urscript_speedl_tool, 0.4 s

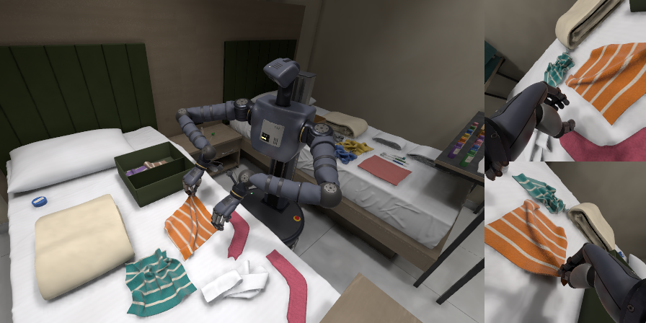R -188 786 848, -6 100 -1, -63 -5 -77, 0, tips 14 48 122, 22 49 125, 2 50 127, -12 47 121, -28 49 109. L -31 758 654, 2 100 -8, 82 3 57, 32, tips 15 -23 124, 21 -70 125, 4 -70 125, -12 -71 122, -27 -72 109. Base. Camera 1437, 4 56 83, 100 -7 0

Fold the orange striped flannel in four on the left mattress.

speedl(in_tool([-0.038, -0.005, -0.050, 0.00, -0.07, 0.04]), a=5) # right
rq_move(255) # right
set_thumb([0.000, 0.000, 0.000]) # right
set_index([0.000, 0.000, 0.000]) # right
set_middle([0.000, 0.000, 0.000]) # right
set_ring([0.000, 0.000, 0.000]) # right
set_little([0.000, 0.000, 0.000]) # right
speedl(in_tool([0.057, 0.008, 0.035, -0.02, 0.03, -0.21]), a=5) # left
rq_move(170) # left
set_thumb([0.000, 0.000, 0.000]) # left
set_index([0.000, 0.000, 0.000]) # left
set_middle([0.000, 0.000, 0.000]) # left
set_ring([0.000, 0.000, 0.000]) # left
set_little([0.000, 0.000, 0.000]) # left
set_base([0.000, 0.000, 0.000])
